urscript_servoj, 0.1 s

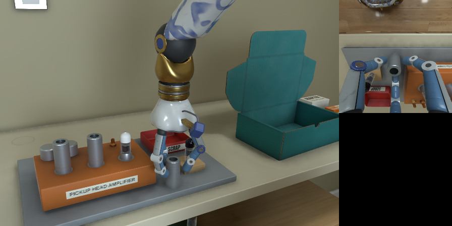R joints -22 33 -10 102 7 46 -46, 515 120 863, 1 -1 -100, 57 82 0, 39, tips 0 -29 146, 23 13 145, -23 13 146. Torso joints 492. Camera 37 429 1183, 80 -50 -34, -52 -85 3
servoj([-0.3907, 0.5803, -0.1676, 1.7727, 0.1173, 0.7943, -0.8007])
rq_move(186)
set_thumb([0.000, -0.029, 0.146])
set_index([0.023, 0.013, 0.145])
set_middle([-0.023, 0.013, 0.146])
set_torso([0.492])

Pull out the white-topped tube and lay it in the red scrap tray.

servoj([-0.3934, 0.5533, -0.1707, 1.7637, 0.1104, 0.8294, -0.7953])
rq_move(183)
set_thumb([0.000, -0.028, 0.147])
set_index([0.024, 0.014, 0.147])
set_middle([-0.024, 0.014, 0.146])
